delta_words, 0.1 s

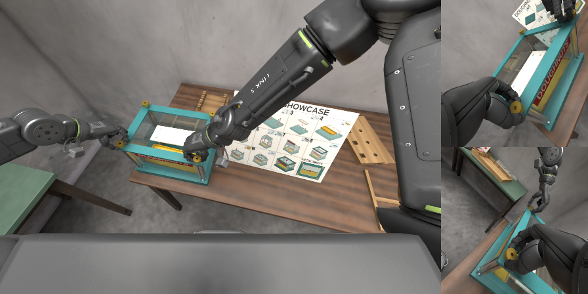R -72 458 239, -1 100 0, -98 -1 19, 18, tips 12 24 105, 20 55 105, 5 54 105, -8 34 52, -17 33 47. L -333 461 294, -2 100 -2, -58 -2 -81, 18, tips 13 -23 104, 20 -53 105, 5 -55 105, -8 -34 51, -17 -33 47. Base. Head 0 58. Camera 667, 0 85 52, 100 0 0

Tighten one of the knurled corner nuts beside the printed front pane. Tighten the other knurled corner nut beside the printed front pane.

R right 1 away 1 cw 36 close 15t503517495i499494498m500493498r500500499l500500498 L up 1 away 2 cw 31 tipright 1 close 15t501485495i499507497m500507498r500500498l500500498 B500500500
